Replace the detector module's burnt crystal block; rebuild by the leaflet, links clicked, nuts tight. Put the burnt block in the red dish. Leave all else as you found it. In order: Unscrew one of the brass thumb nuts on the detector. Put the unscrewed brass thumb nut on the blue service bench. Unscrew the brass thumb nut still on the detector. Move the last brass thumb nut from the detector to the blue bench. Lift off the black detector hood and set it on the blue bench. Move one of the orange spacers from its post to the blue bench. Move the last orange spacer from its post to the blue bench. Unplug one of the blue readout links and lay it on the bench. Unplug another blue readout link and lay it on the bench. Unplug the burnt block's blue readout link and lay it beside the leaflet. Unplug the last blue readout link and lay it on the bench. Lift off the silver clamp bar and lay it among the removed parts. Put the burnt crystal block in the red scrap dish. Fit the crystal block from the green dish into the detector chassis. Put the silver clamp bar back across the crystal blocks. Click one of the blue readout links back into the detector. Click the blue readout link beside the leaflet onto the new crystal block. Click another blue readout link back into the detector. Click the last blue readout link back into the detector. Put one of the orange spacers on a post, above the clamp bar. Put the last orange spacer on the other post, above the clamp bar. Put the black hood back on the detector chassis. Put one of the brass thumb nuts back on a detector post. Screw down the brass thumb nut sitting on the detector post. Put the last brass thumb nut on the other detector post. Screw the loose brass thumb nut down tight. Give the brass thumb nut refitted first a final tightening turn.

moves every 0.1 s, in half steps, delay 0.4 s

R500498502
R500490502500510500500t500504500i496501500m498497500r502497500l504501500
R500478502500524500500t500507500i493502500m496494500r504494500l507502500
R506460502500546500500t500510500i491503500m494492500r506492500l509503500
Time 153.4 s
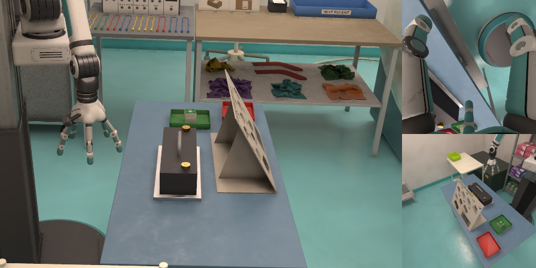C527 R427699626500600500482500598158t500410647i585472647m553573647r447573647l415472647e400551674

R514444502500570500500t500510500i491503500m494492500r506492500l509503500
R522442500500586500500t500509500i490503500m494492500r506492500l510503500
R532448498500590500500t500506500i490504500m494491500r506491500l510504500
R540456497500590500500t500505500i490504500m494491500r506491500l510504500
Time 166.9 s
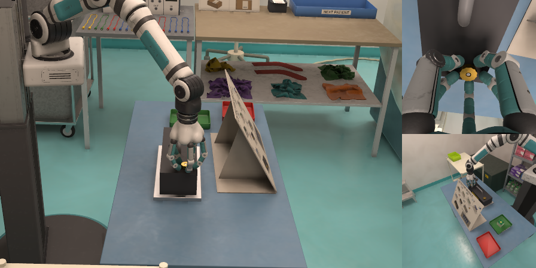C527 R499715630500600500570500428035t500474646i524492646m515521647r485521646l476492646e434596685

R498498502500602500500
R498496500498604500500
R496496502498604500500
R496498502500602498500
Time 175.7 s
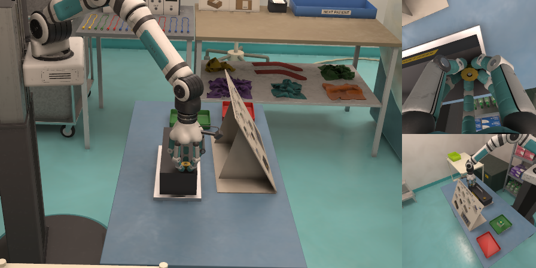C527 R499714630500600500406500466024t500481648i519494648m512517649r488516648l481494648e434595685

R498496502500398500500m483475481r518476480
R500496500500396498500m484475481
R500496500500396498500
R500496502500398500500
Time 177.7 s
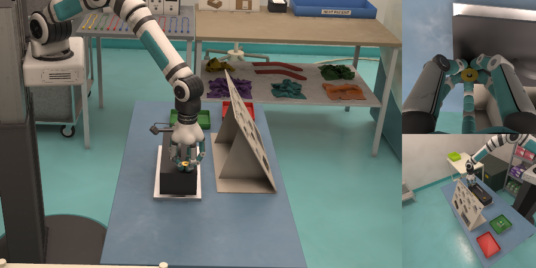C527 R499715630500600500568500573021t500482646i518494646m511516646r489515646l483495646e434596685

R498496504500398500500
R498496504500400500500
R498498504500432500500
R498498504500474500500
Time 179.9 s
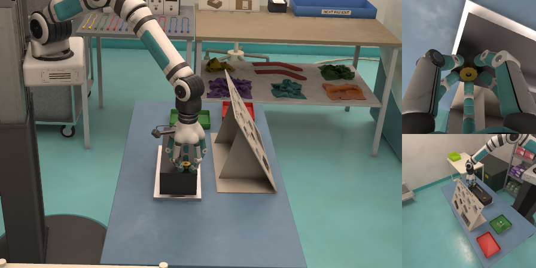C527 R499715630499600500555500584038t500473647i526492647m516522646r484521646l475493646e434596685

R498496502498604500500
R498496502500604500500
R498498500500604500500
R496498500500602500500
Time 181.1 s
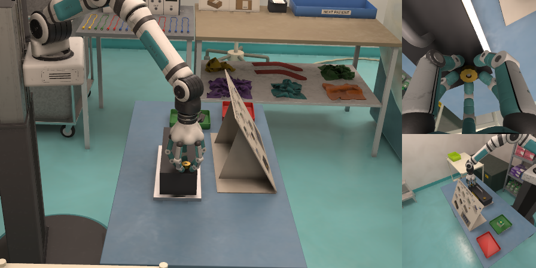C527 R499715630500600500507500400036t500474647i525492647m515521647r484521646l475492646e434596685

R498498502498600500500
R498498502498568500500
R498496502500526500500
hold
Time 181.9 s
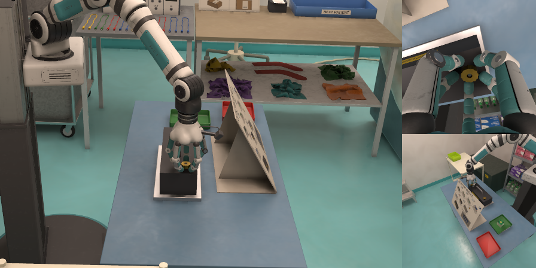C527 R499715630500600500406500466036t500474647i525492647m515521647r484521646l475492646e434596685

Rt500510500i490503500m494491500r506492500l510503500
Rt500505500i495502500m497495500r507491500l510503500
R498498502500492500500t500500499i499500499m500499499r500501500l502501500
R498500502500456500500t500509495i487504493m492488492r507491493l511504493
R498500502500416500500t500517490i476508485m485479484r513482485l520508485
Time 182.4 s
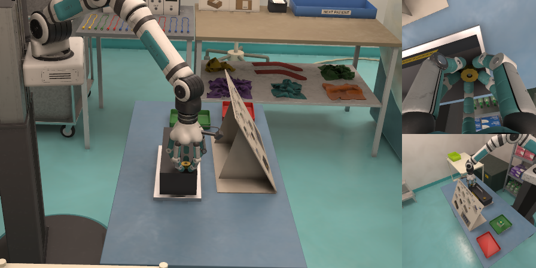C527 R499715630500600500406500466027t500480647i520494647m513518647r486518646l479493647e434596685

R498498502500400498500t500520489i472509481m482475481r517478482l525509482
R498496502500398498500t500521487i471509479m482473478r518477480l527510480
R498496502500396500500t500520488i472509480m483473479l526511481
R498496500500396500500r518477481
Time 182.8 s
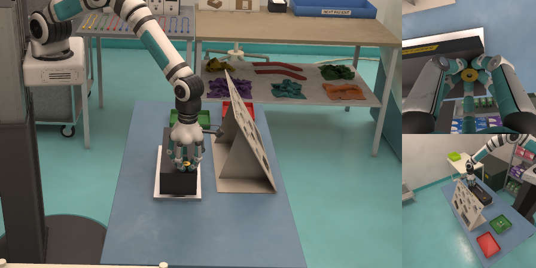C527 R499715630500600500417500445023t500482646i519494647m512517647r488516647l483494647e434596685

R498496500500396500500m484473479l526512481
R498494500500396500500
R500494500500398500500
R500494500500398500500
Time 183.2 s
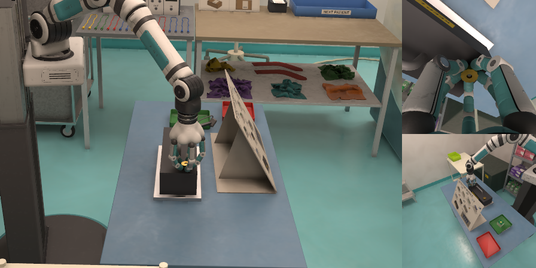C527 R499715630500600500481500402021t500483646i517495646m510517647r488516646l483493646e434596685

R500494502500396498500m485473479l526513481
R500494502500396498500
R500494502500396500500
R500494502500396500500
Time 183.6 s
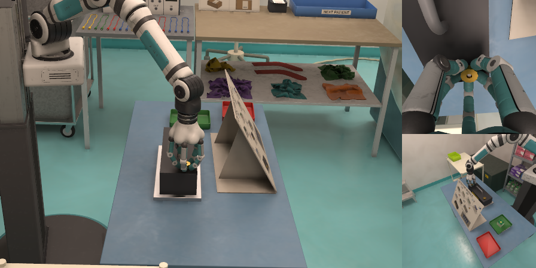C527 R499715630500600500548500412021t500483646i517494646m510516647r488515646l483493646e434596685

R502494502500398500500
R500494502500398498500l525514481
R500494502500396498500
R500494504500396500500
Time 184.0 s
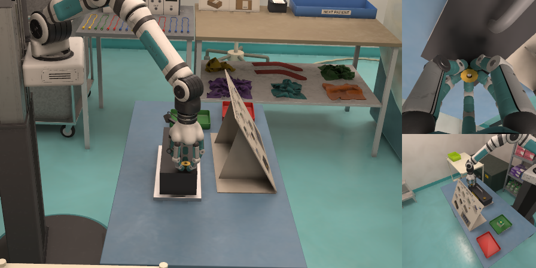C527 R498715630500600500599501483021t500483646i517494646m510516647r488516646l483493646e434596685

R502494504500396500500
R500494504500396498500
R500494504500398498500
R500494504500398500500
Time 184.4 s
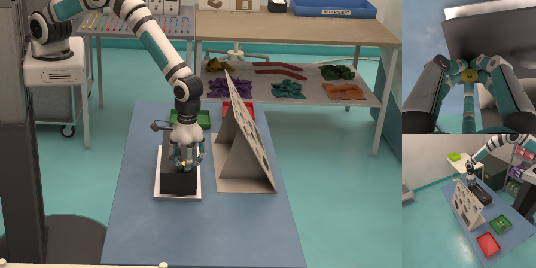C527 R498715630500600500581500559021t500483646i517494646m511516647r488516646l483494646e434596685

R500494506500396500500
R498494504500396500500
R498496504500400500500i473512481m484473480
R498494504500432500500
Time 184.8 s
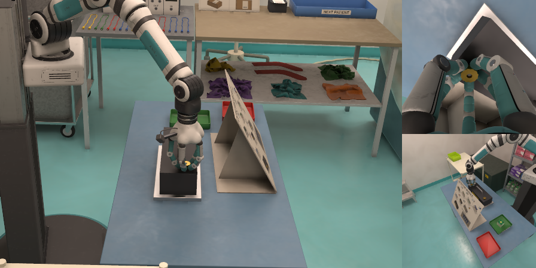C527 R499715630500600500515500599021t500483646i517494646m511516647r489516646l483494646e434596685

R498490504500474500500r515476481l526512481
hold
Ri472513480m482474479r515475481l525510482
hold
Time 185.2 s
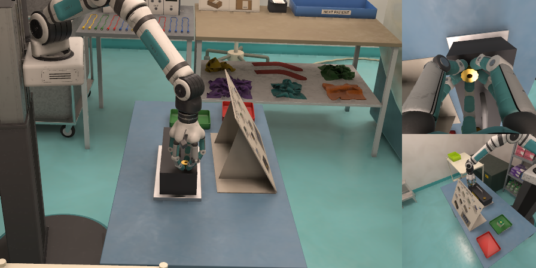C527 R499714630499600500444500583021t500483646i517493647m512515647r490516646l483495646e434595686

hold
R496476502t500517489i475513482m483476481r514479484l522510484
R494458500500504498500t500514492i480512486m486480485r512483488l517508488
R486456482500516498500t500510495i485510491m490484490r509487492l512506493
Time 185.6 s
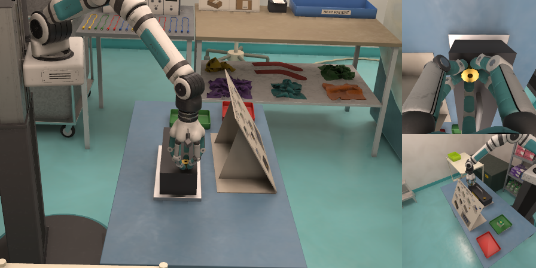C527 R499713630499600500439500579021t500483646i518493647m513515647r489516646l484495646e434595686

R475468456502532500500t500506497i490508494m493488493r506491495l507504496
R463484427502552500500t500505498i491506495m495488494r505492496l506504497
R453498411500568500500t500505498i492506495m495489494
R446506405500578500500i491506495
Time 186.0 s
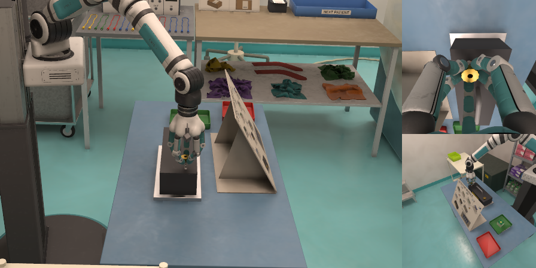C527 R498708630500600499441501581022t500483646i518495647m512516647r488516646l483495646e432592687

R448512405500584500500t500506497m494488494
R450524407498588502500
R453538411498588502500
R457554421498588500500t500505497i491505495m494489494
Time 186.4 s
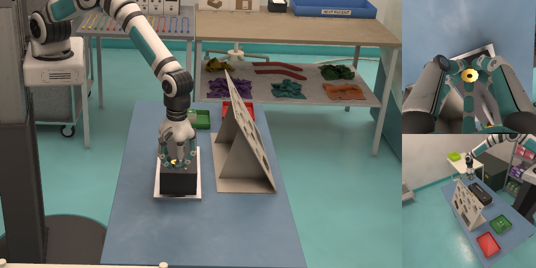C527 R490706613500600500481500598023t500482647i519495647m512517648r488517647l482495646e429595680

R461568433498586500500
R469582449498578500500
R479590464498568500500
R490578482498552500500t500505498r505493496l506504497
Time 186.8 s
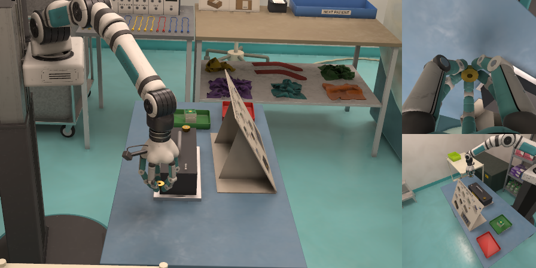C527 R479713592499600501547500589023t500482647i519495647m512517648r488517647l482495646e425608669

R494560494498536498500
R496536500498518498500
R498520502
R500506500500500500500
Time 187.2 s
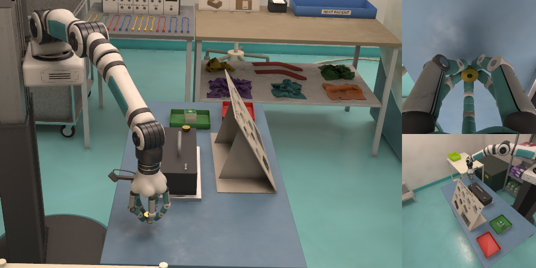C527 R474732581499600501587500550023t500482646i519495647m512517648r488517647l482495646e423628661

R498506502t500505498i492505495m494491495
hold
hold
Rt500502499i496502498m497495498r503496498l503502498
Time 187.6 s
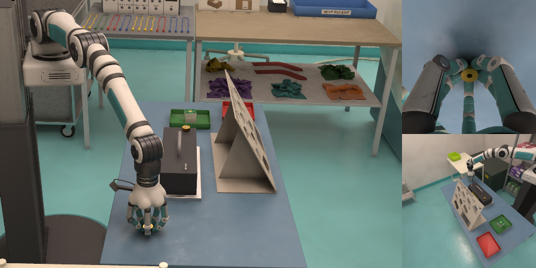C527 R473739581500600500592500539023t500482647i518495647m512516647r488517647l482494647e423636660

Rt500499500i499500500m500499500r500499500l500500501
Ri501500500m500501500r500501500l499500500
Rt500499500m500501500r499501500l499500500
Rt500499500i501500500m500501500l498500500
R498502504t500498500i501500500m501501500r499501500
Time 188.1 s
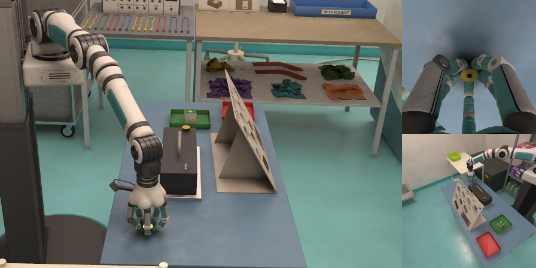C527 R473739581500600500592500538024t500482647i519494647m512516647r488517647l482494647e423637660

R498486504t500494500i506499500m503505500r496504500l494499500
R498464504500502500500t500490500i509497500m505508500r494508500l490497500
R500430508498512500500t500493500i507498500m504506500r496506500l493497500
R502406516500522500500t500497500i503499500m502503500r499503500l497498500
R505398530500528500500r501499500
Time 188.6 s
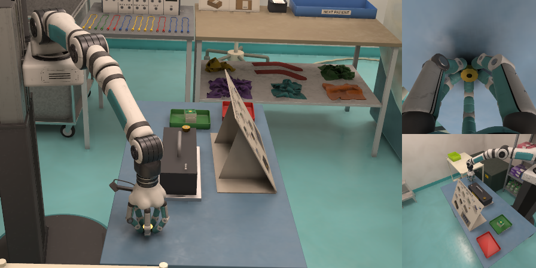C527 R473739580500600500592500538026t500480647i520494647m513517647r487518647l480494647e423637660

R507404546500534500500m499499500
R511414562500538500500
R515428578502540500500
R518444590502542500500
